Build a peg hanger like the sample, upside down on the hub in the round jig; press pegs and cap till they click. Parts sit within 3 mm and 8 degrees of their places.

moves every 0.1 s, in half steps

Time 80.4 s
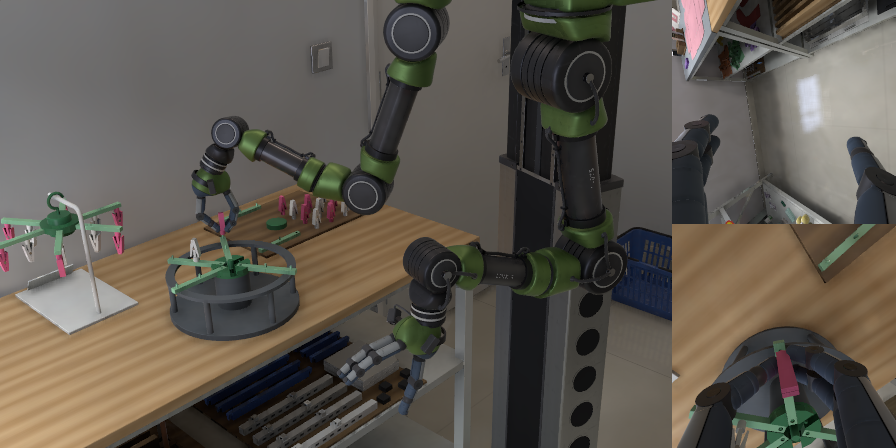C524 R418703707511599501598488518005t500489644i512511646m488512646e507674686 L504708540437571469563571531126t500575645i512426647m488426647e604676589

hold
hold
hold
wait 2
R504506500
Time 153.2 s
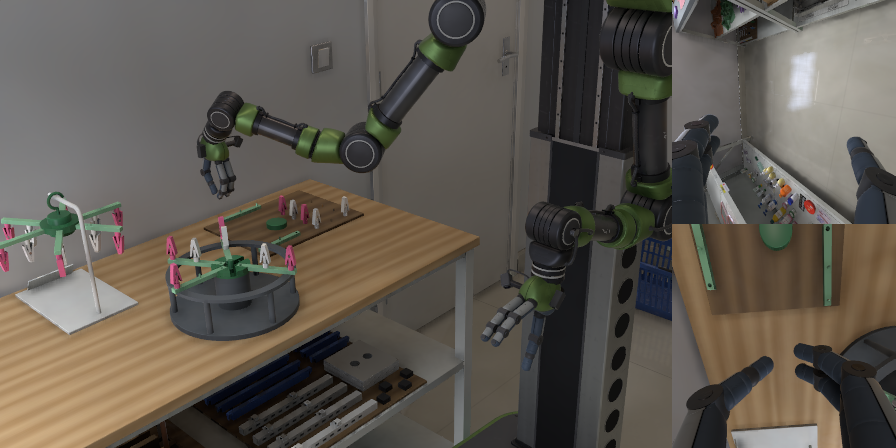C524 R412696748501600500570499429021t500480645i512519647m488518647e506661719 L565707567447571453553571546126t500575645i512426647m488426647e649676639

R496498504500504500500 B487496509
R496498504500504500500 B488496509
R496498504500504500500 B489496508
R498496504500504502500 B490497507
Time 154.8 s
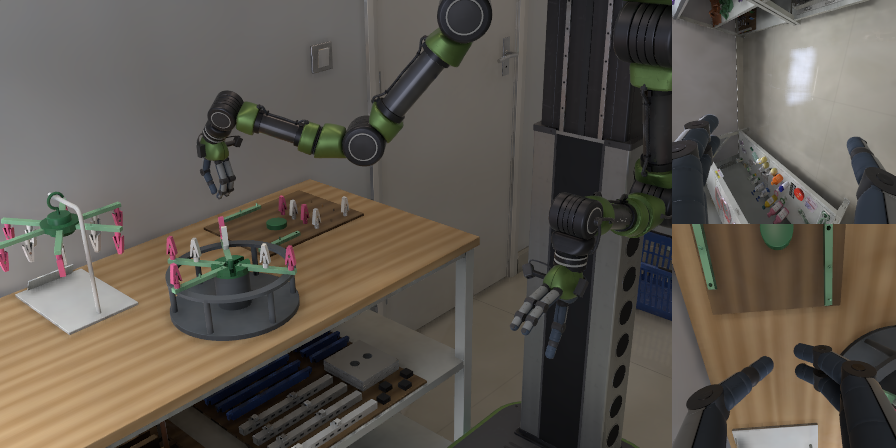C524 R411696748500600499570499429021t500480645i512519647m488518647e507659724 L578707575450571450551571549126t500575645i512426647m488426647e658676652

hold
R506490521
R509486547
R514496584
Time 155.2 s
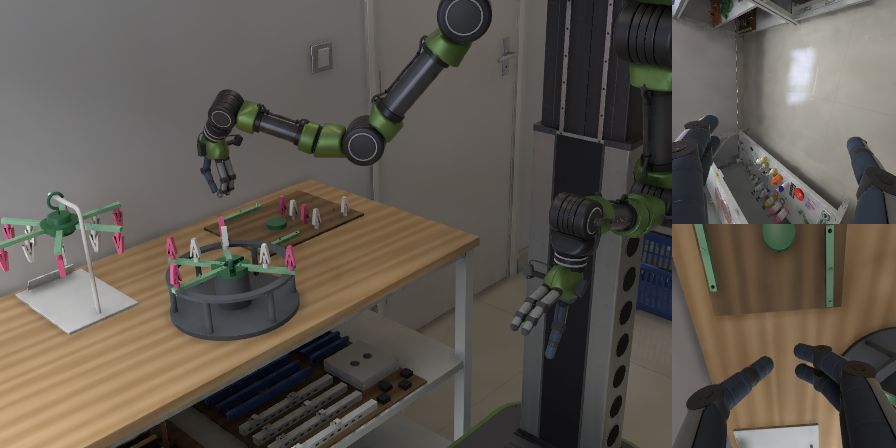C524 R412695750500600499570499429021t500480645i512519647m488518647e507659725 L578708575450571450551571549126t500575645i512426647m488426647e658676652

R519512614500502500500
R523532635
R526542645
R526550649502502502500
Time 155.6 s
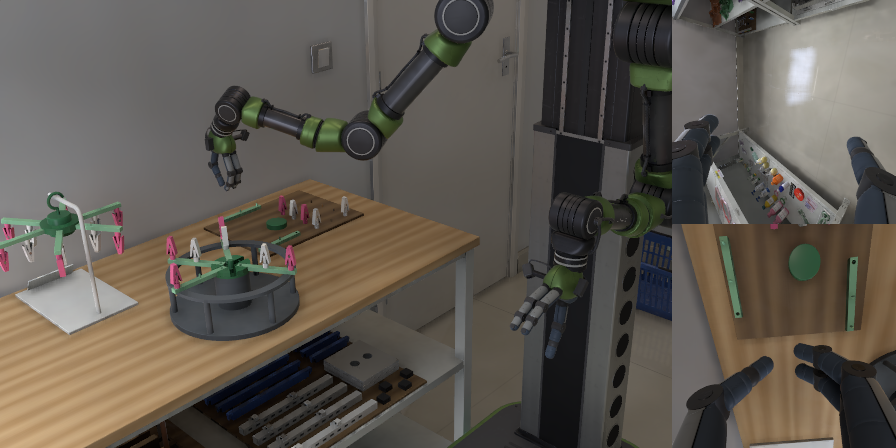C524 R414698767501600499570499428021t500480645i512519647m488518647e508658733 L578707575450571450551571549126t500575645i512426647m488426647e658676652

R526554649
R524560643502502502500
R523564633
R519564610
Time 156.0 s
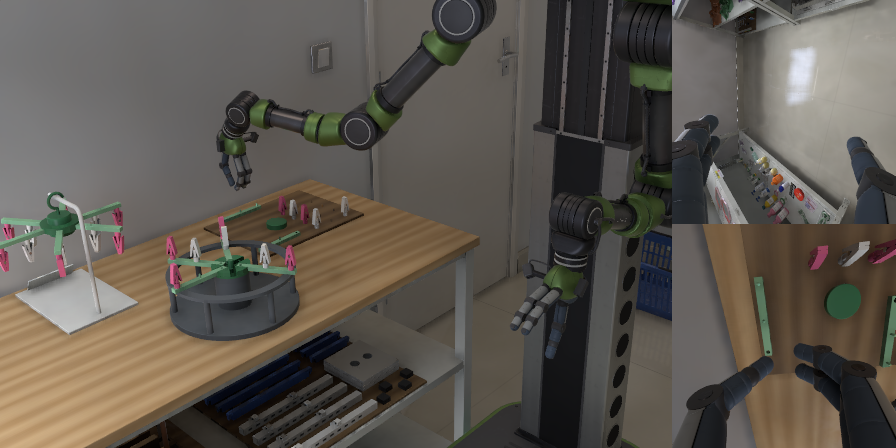C524 R417707790500600499569499428021t500480645i512519647m488518647e508654743 L578707575450571450551571549126t500575645i512426647m488426647e658676652

R516560582
R511542549
hold
hold
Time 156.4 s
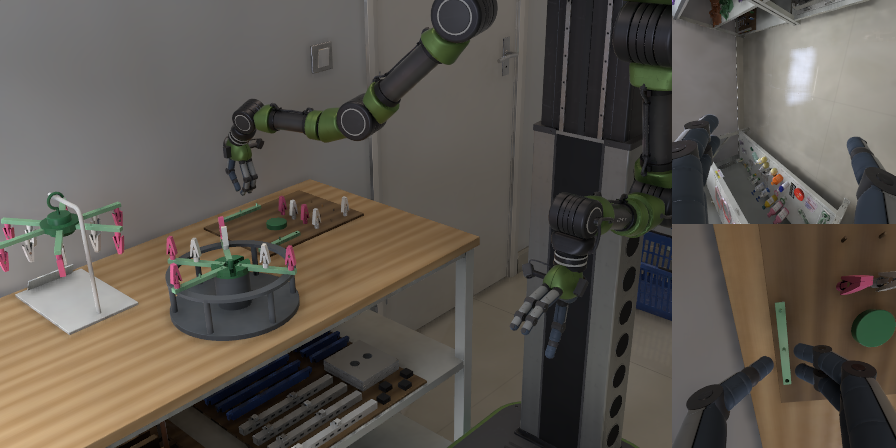C524 R419716803500600499569500428021t500480645i512519647m488518647e506651748 L578707575450571450551571549126t500575645i512426647m488426647e658676652

hold
hold
R502498500500502500500
hold
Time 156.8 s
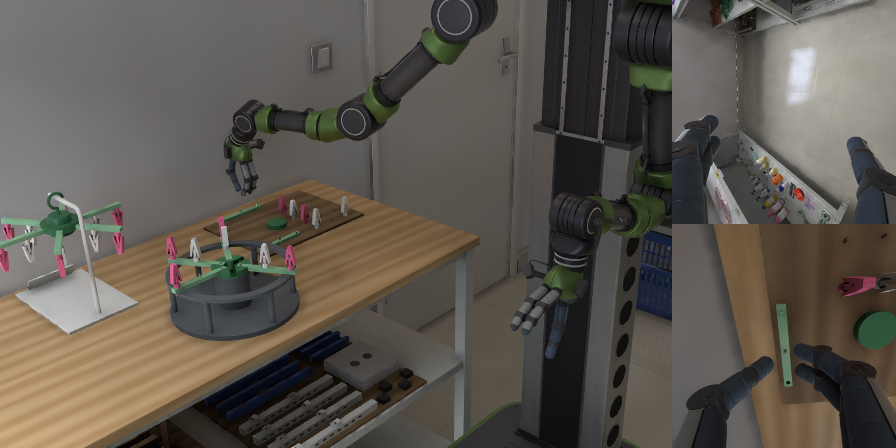C524 R419717803500600500569500427021t500480645i512519647m488518647e507651748 L578708575450571450551571549126t500575645i512426647m488426647e658676652

hold
hold
R504514498
R504532498502498500500
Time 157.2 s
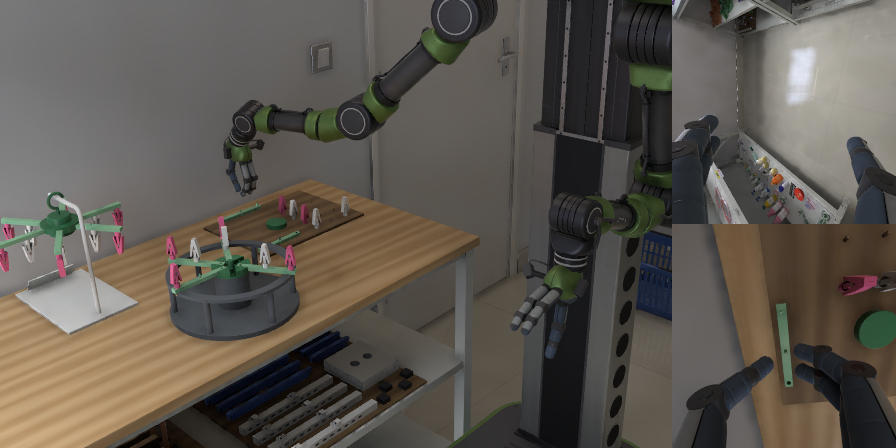C524 R419718803500600500568500427021t500480645i512519647m488518647e506651748 L578707575450571450551571549126t500575645i512426647m488426647e658676652

R504552498
R502562498
R502562498
R502556500
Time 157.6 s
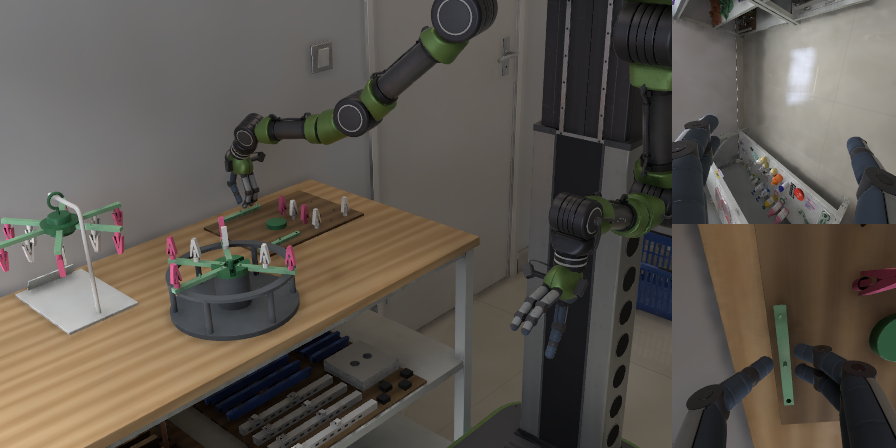C524 R419727803500600500569500428021t500480645i512519647m488518647e505649749 L578707575450571450551571549126t500575645i512426647m488426647e658676652

R504544500
R504532498
hold
R504508498
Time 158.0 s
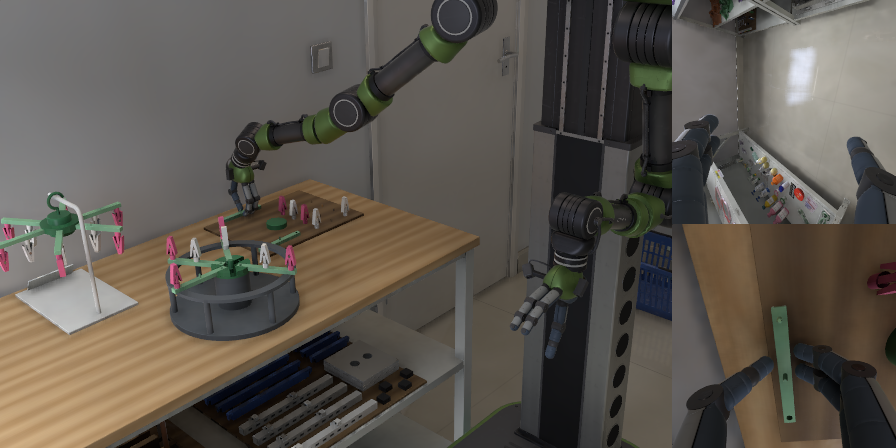C524 R419732803500600500569500428021t500480645i512519647m488518647e502646750 L578707575450571450551571549126t500575645i512426647m488426647e658676652

hold
hold
hold
R502500500t500504500i500496500m500496500
Rt500505500i500495500m500495500
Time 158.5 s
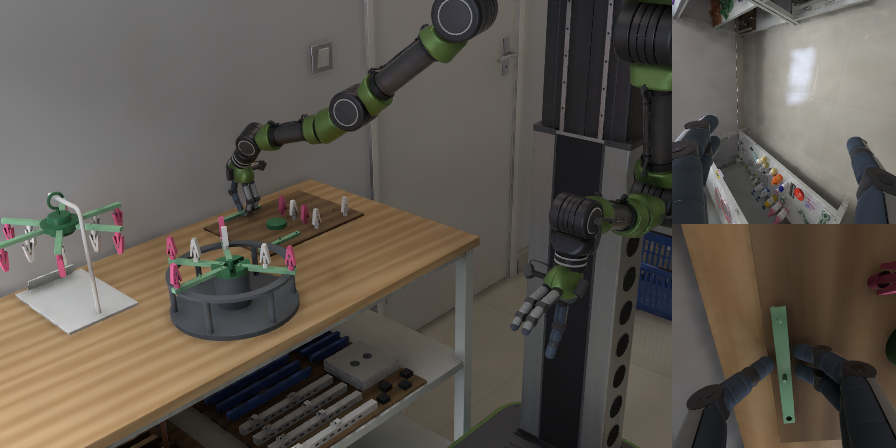C524 R420732803500600501569500428020t500481645i512518647m488518647e502646750 L578708575450571450551571549126t500575645i512426647m488426647e658676652

hold
Rt500505500i500494499m500495500
Rt500505500i500493499m500495500
Rt500499500m500500499
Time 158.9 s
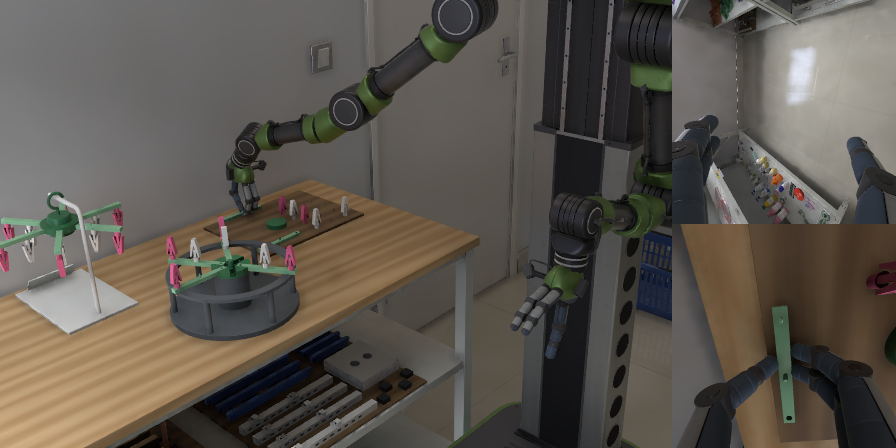C524 R420732803500600500569500428012t500486646i512516647m488514647e502645751 L578708575450571450551571549126t500575645i512426647m488426647e658676652

Rt500501499i500499499m500498499
Rt500505498i500497498m500495498
R502496500t500508497i500496498m500494498
R502478500t500507498
R505454494i500495499m500494498
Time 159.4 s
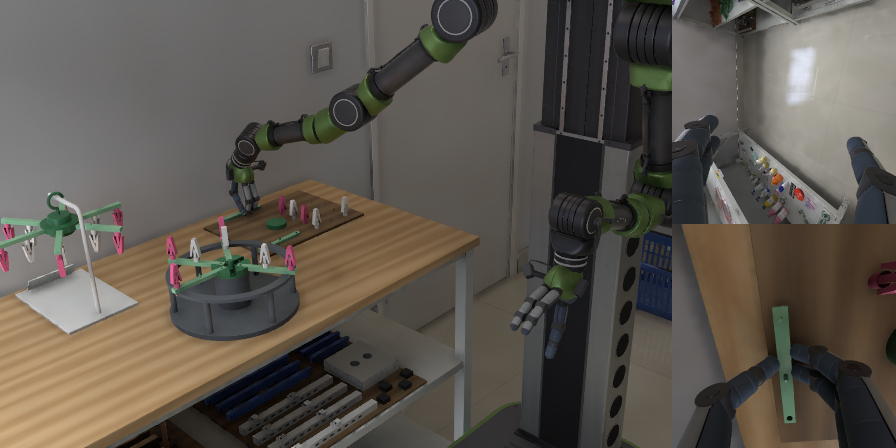C524 R419732803500600500569500428010t500487645i512514646m488514646e502646750 L578707575450571450551571549126t500575645i512426647m488426647e658676652

R509432469
R518418437502500502500
R525412404504500504500
R532410381504500504500
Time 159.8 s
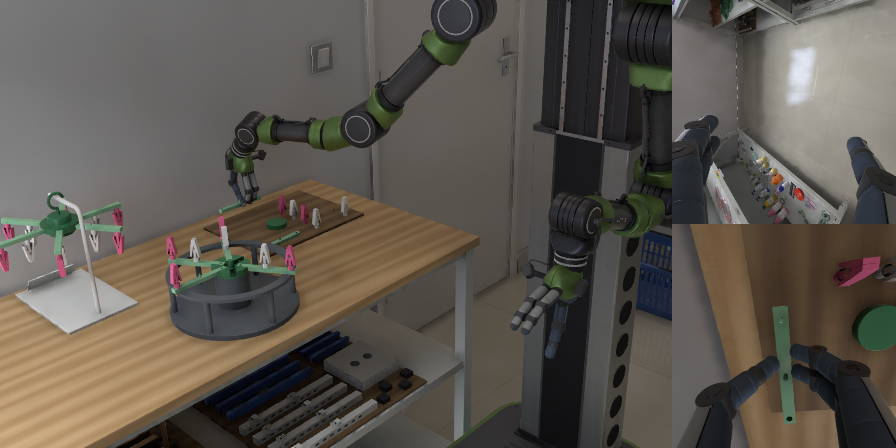C524 R421721796499600502569502428010t500487645i512514647m488514646e510656743 L578707575450571450551571549126t500575645i512426647m488426647e658676652

R533412365504500504500
R536414357504500504500
R536416355504500504500
R536418355504500504500
